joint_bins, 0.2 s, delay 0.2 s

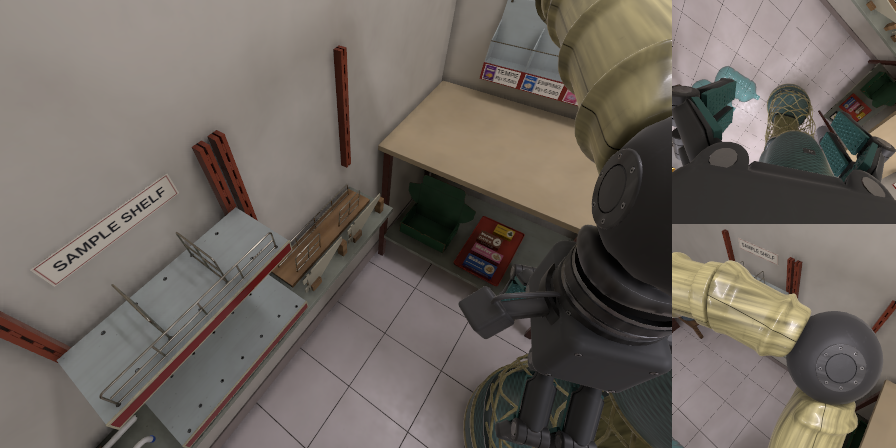R joints 130 9 93 96 130 94 -90, 495 213 598, 0 0 -100, 0 -100 0, 112. Torso joints 626. Base. Camera 617 352 951, 22 -58 -79, -96 -29 -6

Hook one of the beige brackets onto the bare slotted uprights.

126 141 121 148 101 106 135 255 128 128 128 128
